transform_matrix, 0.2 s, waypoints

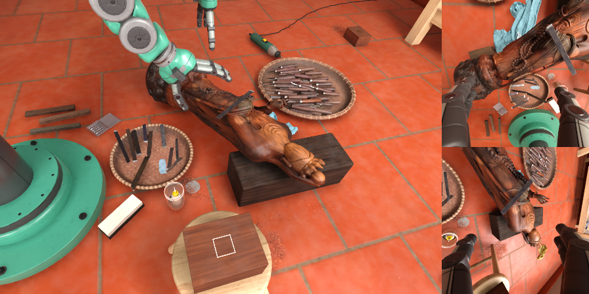R 649 -16 426, 60 5 -80, 80 1 60, 126, tips 0 -74 145, 12 74 146, -12 74 147. L 707 234 457, 0 0 -100, 0 -100 0, 126, tips 0 75 145, 12 -74 147, -12 -74 147. Camera 542 -563 879, 18 60 -78, 97 -23 5
right matrix: -0.040 0.799 0.600 0.649 0.999 0.013 0.048 -0.016 0.031 0.601 -0.798 0.426; gripper: 0.126; thumb: 0.000 -0.074 0.145; index: 0.012 0.074 0.146; middle: -0.012 0.074 0.147
left matrix: 1.000 0.000 -0.001 0.707 0.000 -1.000 0.000 0.234 -0.001 0.000 -1.000 0.457; gripper: 0.126; thumb: 0.000 0.075 0.145; index: 0.012 -0.074 0.147; middle: -0.012 -0.074 0.147

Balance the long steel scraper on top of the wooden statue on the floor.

right matrix: -0.036 0.801 0.598 0.647 0.999 0.012 0.044 -0.017 0.028 0.599 -0.801 0.429; thumb: 0.000 -0.075 0.145; middle: -0.012 0.074 0.146
left matrix: 1.000 0.000 0.000 0.707 0.000 -1.000 0.000 0.234 0.000 0.000 -1.000 0.457
